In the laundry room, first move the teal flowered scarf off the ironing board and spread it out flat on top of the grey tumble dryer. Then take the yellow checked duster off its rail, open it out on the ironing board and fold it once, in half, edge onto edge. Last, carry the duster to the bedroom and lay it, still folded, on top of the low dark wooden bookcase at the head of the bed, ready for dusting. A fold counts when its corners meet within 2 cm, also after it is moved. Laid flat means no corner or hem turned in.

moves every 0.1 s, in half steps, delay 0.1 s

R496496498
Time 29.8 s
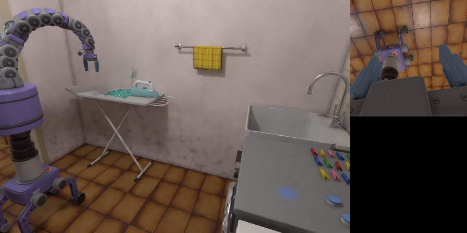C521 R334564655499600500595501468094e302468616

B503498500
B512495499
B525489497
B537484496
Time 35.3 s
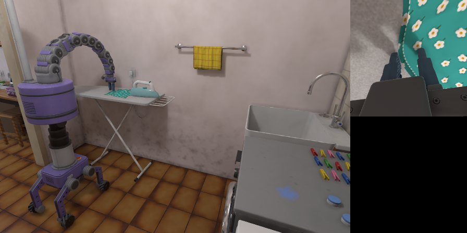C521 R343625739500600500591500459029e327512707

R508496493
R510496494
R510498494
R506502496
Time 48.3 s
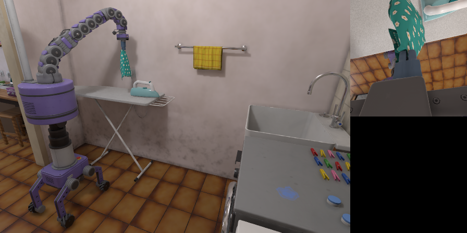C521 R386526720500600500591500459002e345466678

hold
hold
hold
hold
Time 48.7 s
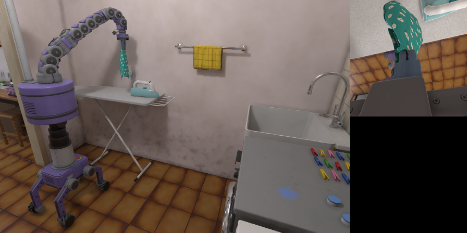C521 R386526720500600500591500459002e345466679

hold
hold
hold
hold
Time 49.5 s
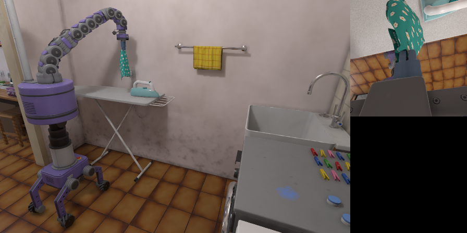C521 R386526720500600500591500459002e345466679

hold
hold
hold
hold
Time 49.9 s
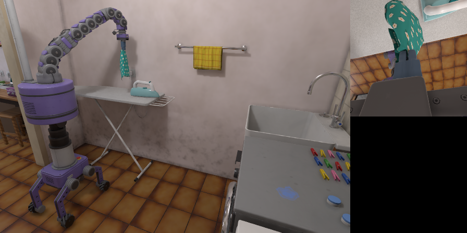C521 R386526720500600500591500459002e345466679

hold
hold
hold
hold
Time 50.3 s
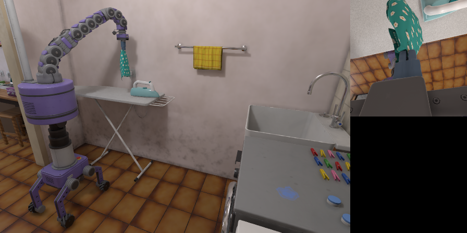C521 R386526720500600500591500459002e345466679

hold
hold
hold
hold
hold
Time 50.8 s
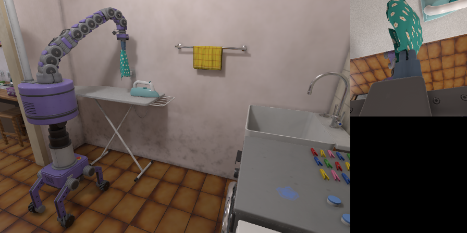C521 R386526720500600500591500459002e345466679

hold
hold
hold
hold
hold
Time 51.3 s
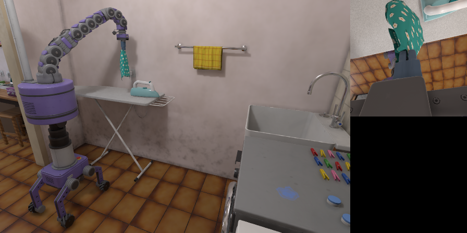C521 R386526720500600500591500459002e345466679

hold
hold
hold
hold
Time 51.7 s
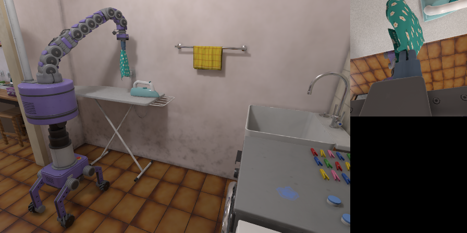C521 R386526720500600500591500459002e345466679

hold
B500497498
B502490493
B504479486
B506467479
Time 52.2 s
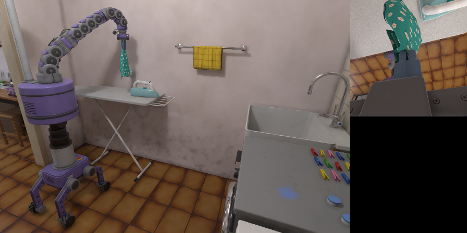C521 R388526718501600500591499458002e348466678

B507456473
B508447467
B509441463
B510438460
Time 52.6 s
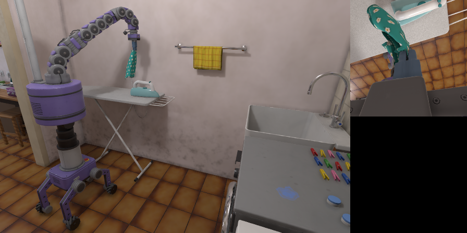C521 R419526702500600500587500450002e372468667

B510436458
B510436457
B509438459
B509441461
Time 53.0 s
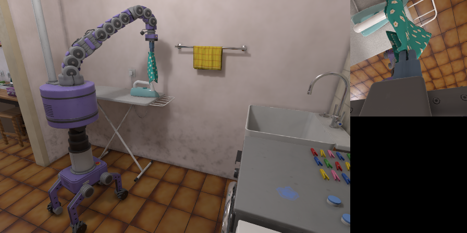C521 R459526676500600500580500440002e406467647

B508446465
B507453470
B506462476
B505473483
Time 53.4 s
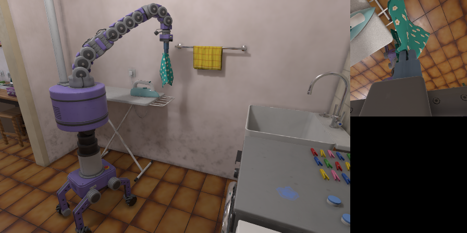C521 R487526651500600501573501432002e432466627

B503485490
B502494495
B504493494
B509484488
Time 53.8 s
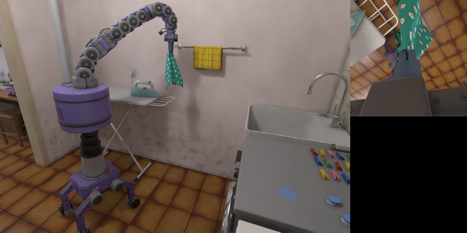C521 R494526644500600500571500430002e440465621

B515473481
B521463474
B525454468
B528449463
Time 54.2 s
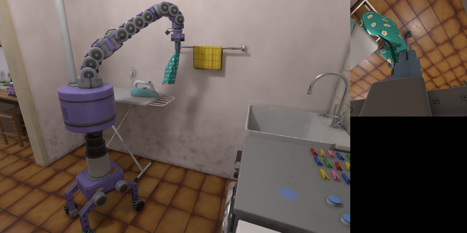C521 R511526633501600500567499425002e456467613

B530446459
B532444457
B532443456
B532444457
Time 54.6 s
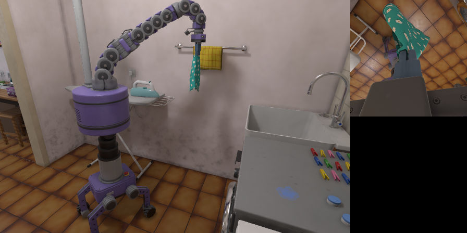C521 R545526604500600500557500418002e486467592

B530445459
B528449462
B525455467
B521463472
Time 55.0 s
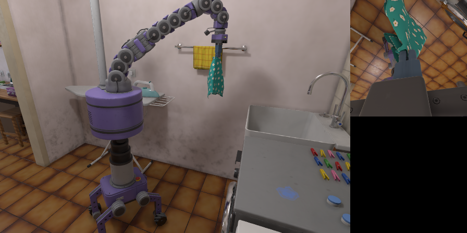C521 R573526573500600500547500412002e512466569

B516472478
B511481485
B506491493
B504496496
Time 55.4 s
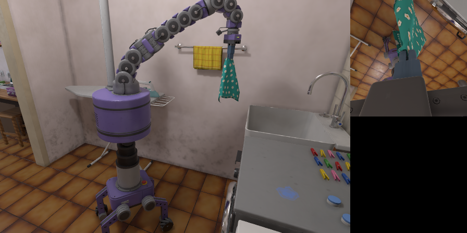C521 R585526556500600501541501409002e526465555

B509493492
B518485485
B527477479
B535470473
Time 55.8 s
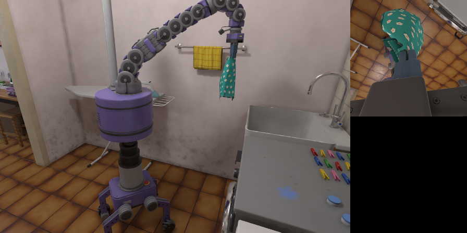C521 R591525553501600499539499408002e532466551

B541465467
B546462462
B549460459
B551459458
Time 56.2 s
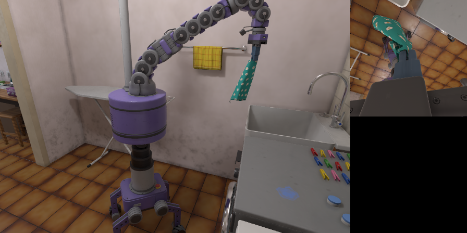C521 R615526527500600500529500404002e554467533

B551458458
B550459458
B548461461
B544464464
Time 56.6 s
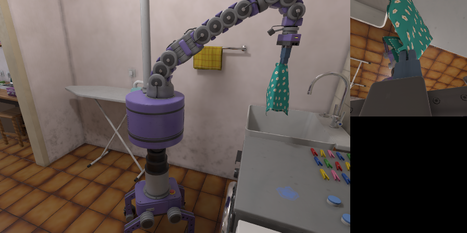C521 R639526496500600500516500401002e579466510

B538468469
B531474474
B524481480
B516488487
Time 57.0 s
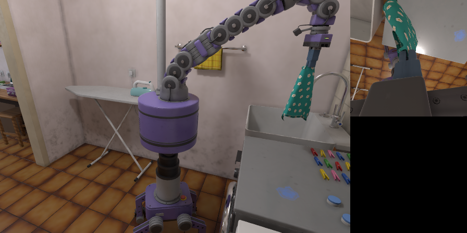C521 R653526471500600501508501400002e596466490

hold
R494494509
hold
hold
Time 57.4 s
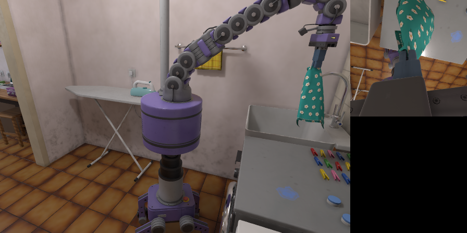C521 R655526469500600500506500400002e599465487

hold
hold
hold
hold
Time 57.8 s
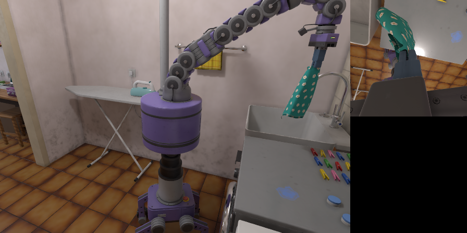C521 R655526469500600500506500400002e600466486

hold
hold
R494506509500502500500
R494518519500506500500
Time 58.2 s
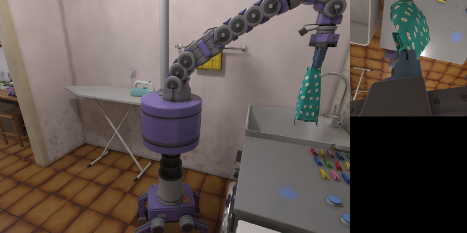C521 R655526468500600500506500400002e600466485

R490534534499512498500
R484552546500518500500
R480564557500522500500
R482570563500522500500
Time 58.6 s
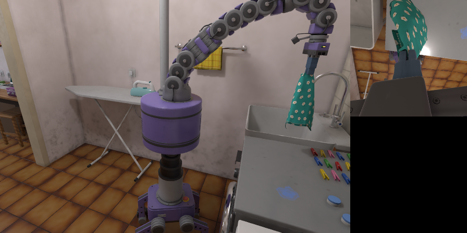C521 R653536476500600500495500400002e597464490

R481576566499524498500
R480574564499524498500
R479576563502524499500
R480580557502526499500
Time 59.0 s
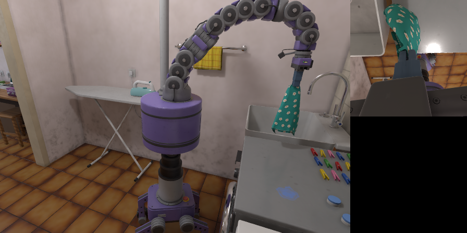C521 R649553490500600500478500402002e595465499

R477588537500522500500
R475590513500514500500
R477592482
R478588459
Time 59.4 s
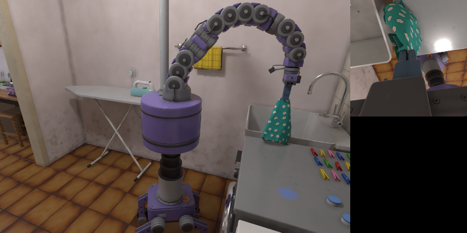C521 R645573496500600500464500407002e597472504

R477582445503500498500
R476576441505500496500
R474572435508500497500
R473570433509500496500
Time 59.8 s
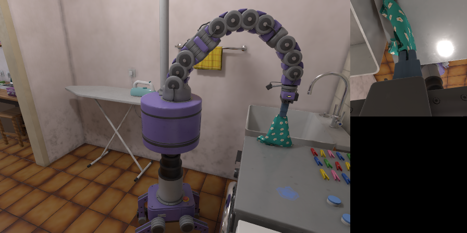C521 R640592484501600503464503407002e600482494

R473568433511500495500
R470566432512500493500
R472562431514500492500
R471562430515500494500
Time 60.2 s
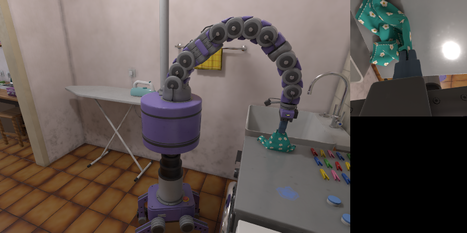C521 R634607469505599512465513407002e598494474

R470562428517500493500
R472558429518500491500
R471554430521500492500
R469550431526500491500
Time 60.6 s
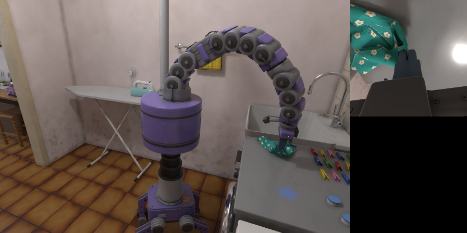C521 R628621454510596526466528410002e591508453

R470538435521500492500
R475528442512500493500
R477520448506500495500
R479516451
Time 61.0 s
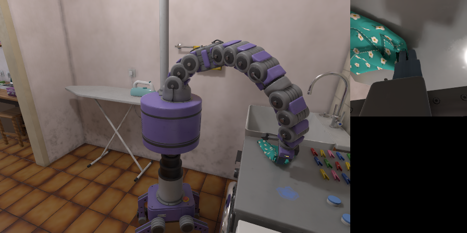C521 R623629439515591539467542415002e585524440

R483510460
R485508473
R492502486
R496498495
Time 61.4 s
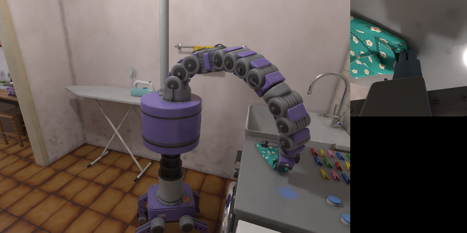C521 R620632431515590540468543415002e584529436

hold
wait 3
R498496501
R499496498
hold
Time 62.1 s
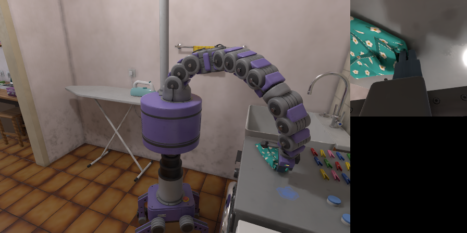C521 R620632431515591539468542415002e584530436

R498496501
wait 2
R498498501
R498502501
R498506501
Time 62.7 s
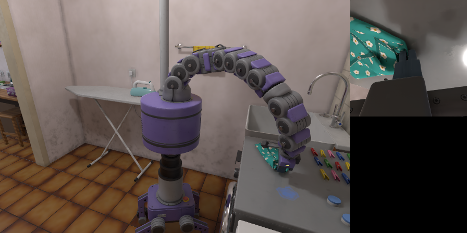C521 R620632431515591539468542415002e584530436

R497506502
R497506502
R497508502
R498508501
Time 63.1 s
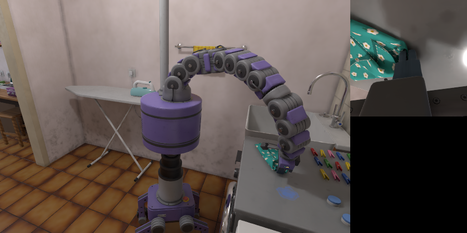C521 R620634431515591539468542415002e584531436

R498496501
hold
hold
R497498502
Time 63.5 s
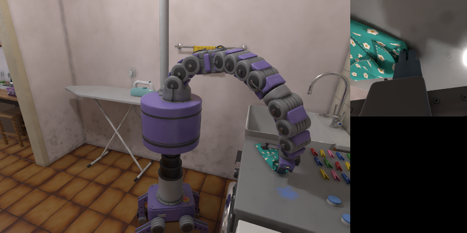C521 R620634431515591540468542415002e584532436

hold
hold
R497496502500500500508
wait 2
R497500500
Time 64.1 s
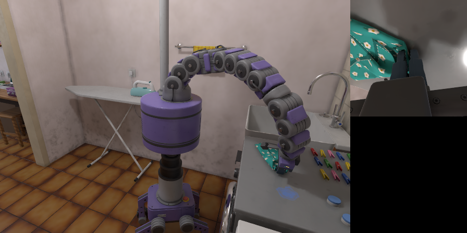C521 R620634431515591540468543415009e584531436

R497500500500500500509
hold
hold
hold
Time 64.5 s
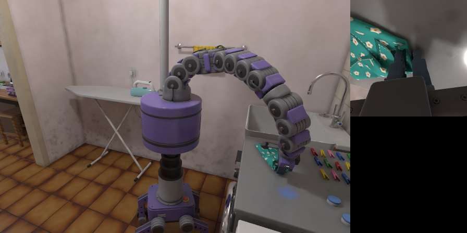C521 R620633432515590540468543416016e585531436

hold
hold
R495498494
R495486494
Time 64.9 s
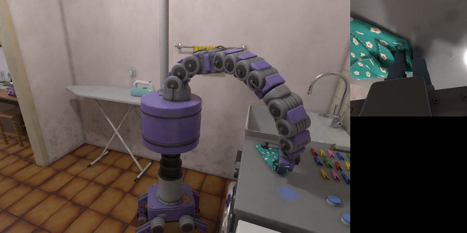C521 R620633432515590541468543416016e585532436

R494464499
R495432506
R492410513496500501510
R483406525492498503500
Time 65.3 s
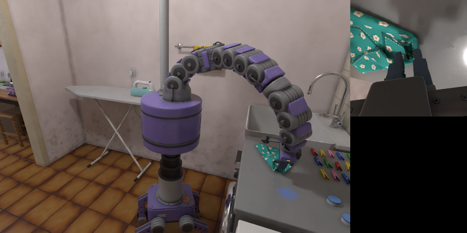C521 R619624431515591539468542415019e582525435

R477412539489496505516
R473414545488494507500
R469412552487494509513
R466412555487494509500
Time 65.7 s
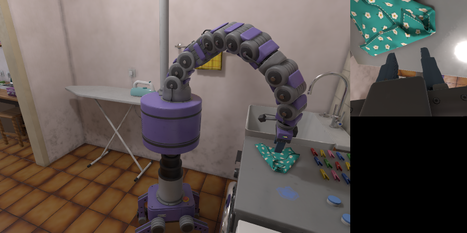C521 R615606440510594532469534411043e574504439

R463412557487494509513
R464410556486494508500
R466408555486494508513e475414563
R465410558487494509500
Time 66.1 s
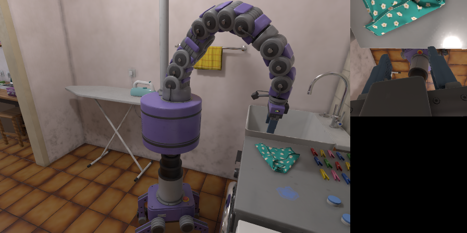C521 R607587452504598521471522407064e568483450

R464412559487494509513
R467410556486494508500
R467410556486494508511
R467414556487496509500
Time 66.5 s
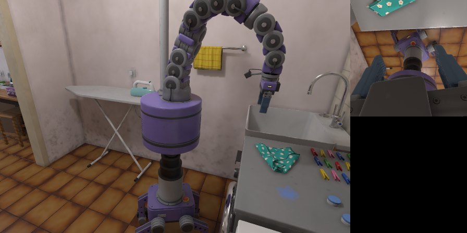C521 R600569463498599511474510404086e562465467

R471420551489496508504
R480440537492496506500
R488460524496498505500
R494480512
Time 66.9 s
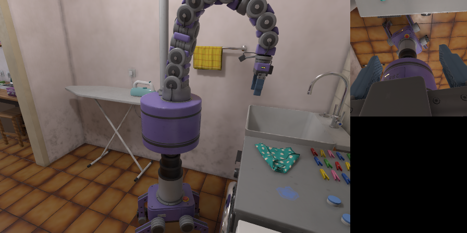C521 R595554472493600502477500403094e556453483

hold
R498498501500500500500
hold
hold
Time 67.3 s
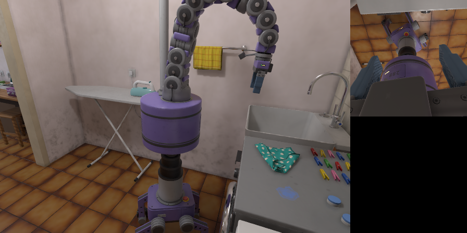C521 R595553473491600502477500403094e556452485

hold
R504506499500504500497
R510516497499510498487
R521536495499518498500
R531550492497526500486
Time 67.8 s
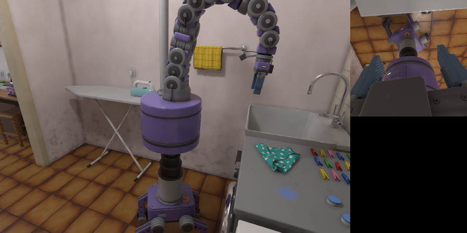C521 R596555473492600502474500404084e558453484

R538562492497532500500
R542568489496536498485
R543572488495538496500
R542572489496538498485
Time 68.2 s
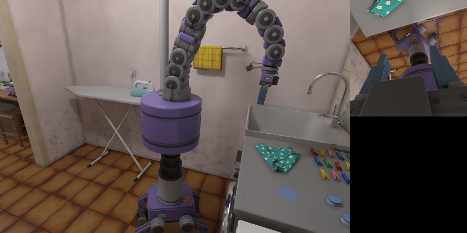C521 R604568471492600502453498412061e570461483

R543572491498538497500
R542572489498538497485
R542572489495538496500
R545570490495536496485
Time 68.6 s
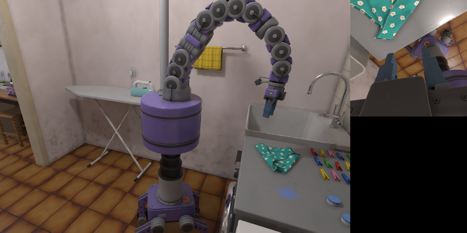C521 R614585468493600502430497429038e584474481

R545570490495536496500
R543570491496538498485
R543572491498538497500
R543572488496538495486
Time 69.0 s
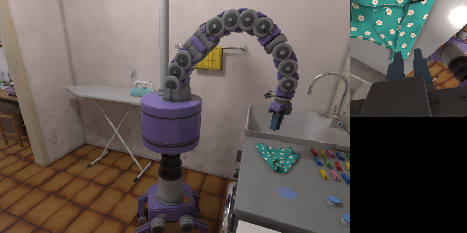C521 R624601465494600500413495451014e596488479

R537568490495536496500
R530564493496532498500
R522560496498518497500
R512560499
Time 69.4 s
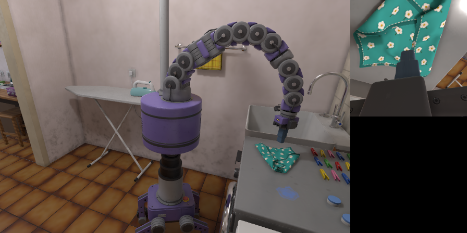C521 R632616463495600499403495475000e605503478

R503560500499502498500
R498556501
R497546502
R498530501
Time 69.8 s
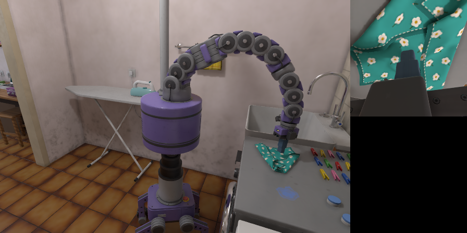C521 R634630462495600499402495479000e609514476

R500512500
R498502501
hold
hold
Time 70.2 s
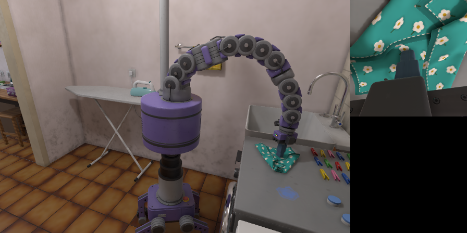C521 R634634462496600499402496479000e610518475

hold
R498498501
hold
R498500501
R497500502500500500513
R491500502
R486498501500500500526
